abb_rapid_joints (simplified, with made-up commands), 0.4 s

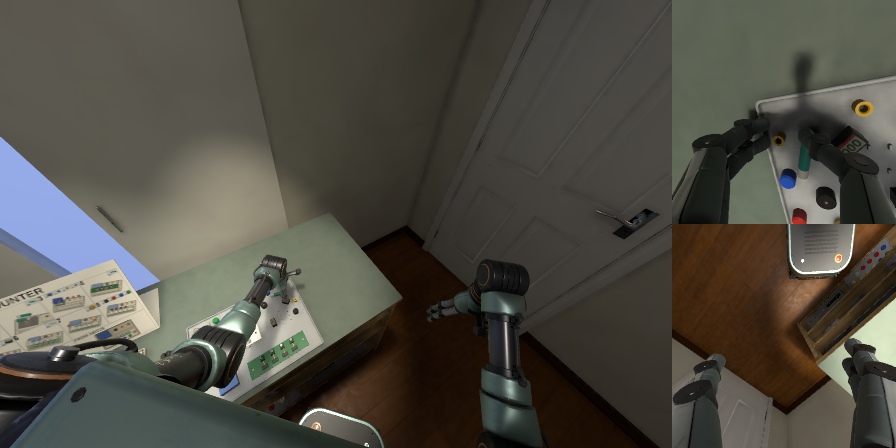R joints 9 5 106 5 -115 -88, 452 -260 1014, 0 0 -100, 0 100 0, 126, tips 0 -75 146, 12 74 147, -12 74 147. L joints 17 8 55 2 -60 27, 535 343 807, 21 12 -97, -84 -48 -25, 30, tips 0 24 145, 12 -23 147, -12 -22 146. Torso joints 902. Base. Head 14 46. Camera 132 19 1664, 67 16 -72, 23 -97 0
T_ROB_R: MoveAbsJ [9.3,4.9,106.1,5.4,-115.3,-88.5], v10, fine, tool0;
T_ROB_R: g_MoveTo 126.1;
T_ROB_R: Set_thumb [0.0,-74.9,145.6];
T_ROB_R: Set_index [11.5,73.6,146.7];
T_ROB_R: Set_middle [-11.5,73.6,146.7];
T_ROB_L: MoveAbsJ [17.1,8.5,55.3,1.7,-59.8,27.3], v10, fine, tool0;
T_ROB_L: g_MoveTo 29.8;
T_ROB_L: Set_thumb [0.0,24.1,145.4];
T_ROB_L: Set_index [11.5,-23.0,146.6];
T_ROB_L: Set_middle [-11.5,-22.4,146.2];
Set_torso [901.5];
Set_base [0.0,0.0,0.0];
Set_head [13.6,45.9];

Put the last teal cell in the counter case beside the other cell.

T_ROB_L: MoveAbsJ [17.4,9.3,56.6,3.3,-62.8,26.9], v30, fine, tool0;
T_ROB_L: g_MoveTo 23.8;
T_ROB_L: Set_thumb [0.0,20.2,144.4];
T_ROB_L: Set_index [11.5,-20.0,145.6];
T_ROB_L: Set_middle [-11.5,-20.4,146.2];
